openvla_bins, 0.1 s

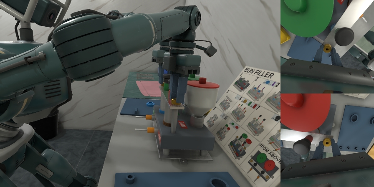R 104 10 527, -6 97 25, 39 25 -89, 25. L 100 -52 751, -5 96 28, -93 6 -37, 26. Base. Camera 330, 5 -96 -26

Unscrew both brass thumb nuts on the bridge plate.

128 128 128 125 171 139 93 128 128 128 125 171 140 93 128 128 128
